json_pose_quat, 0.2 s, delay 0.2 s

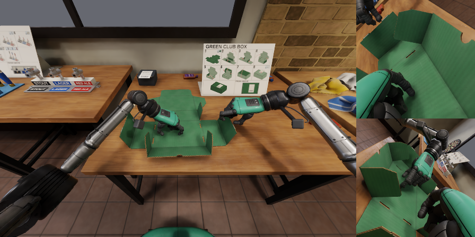R 520 -206 84, 19 29 -94, 3 95 30, 23, tips 16 20 106, 16 73 107, 6 43 74, -10 40 66, -22 39 60. L 513 32 13, 2 -1 -100, -4 100 -1, 41, tips 13 -9 119, 15 -86 121, 6 -44 75, -10 -40 66, -22 -39 60. Base. Head 0 32. Camera 180 -1 440, 71 0 -70, 0 -100 0
{"right": {"position": [0.520, -0.206, 0.084], "rotation": [0.093, 0.032, 0.984, 0.152], "gripper": 0.023, "thumb": [0.016, 0.020, 0.106], "index": [0.016, 0.073, 0.107], "middle": [0.006, 0.043, 0.074], "ring": [-0.010, 0.040, 0.066], "little": [-0.022, 0.039, 0.060]}, "left": {"position": [0.513, 0.032, 0.013], "rotation": [0.010, -0.021, 1.000, -0.007], "gripper": 0.041, "thumb": [0.013, -0.009, 0.119], "index": [0.015, -0.086, 0.121], "middle": [0.006, -0.044, 0.075], "ring": [-0.010, -0.040, 0.066], "little": [-0.022, -0.039, 0.060]}, "base": [0.000, 0.000, 0.000], "head": [-0.001, 0.564]}

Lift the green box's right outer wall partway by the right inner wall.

{"right": {"position": [0.522, -0.205, 0.052], "rotation": [0.090, 0.028, 0.984, 0.153], "gripper": 0.016, "thumb": [0.017, 0.025, 0.106], "index": [0.018, 0.065, 0.108], "ring": [-0.010, 0.041, 0.066], "little": [-0.021, 0.039, 0.060]}, "left": {"position": [0.513, 0.036, -0.001], "rotation": [0.003, -0.020, 1.000, 0.003], "gripper": 0.038, "thumb": [0.012, -0.009, 0.119], "index": [0.017, -0.081, 0.122], "middle": [0.006, -0.043, 0.075], "little": [-0.021, -0.039, 0.060]}}
